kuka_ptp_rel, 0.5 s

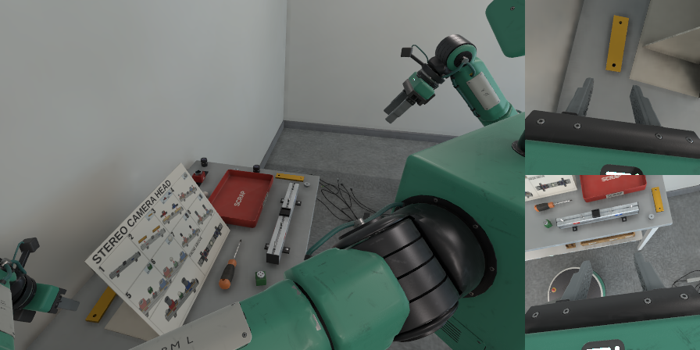R joints 58 56 -23 132 -91 99 19, 474 -242 426, 41 39 -83, 70 -71 1, 60. L joints 33 83 -46 73 -69 61 -60, 539 685 135, 34 -28 -90, -63 -78 0, 52. Torso joints 748. Base. Camera -52 494 744, 73 -42 -54, -50 -86 -1

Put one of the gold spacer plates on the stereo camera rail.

R: PTP_REL {A1 0.13, A2 -0.06, A3 -0.02, A4 -0.08, A5 0.04, A6 0.08, A7 0.01}
L: PTP_REL {A1 4.45, A2 -5.85, A3 -5.06, A4 -2.10, A5 -4.14, A6 -2.47, A7 2.43}
